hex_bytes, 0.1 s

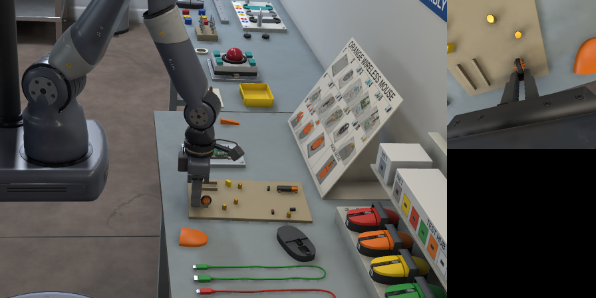R 6 874 1412, 0 100 0, 3 0 -100, 12. Base. Camera 1697, 4 46 88, 100 -8 0

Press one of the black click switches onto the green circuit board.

800800800800800800FFF800800800
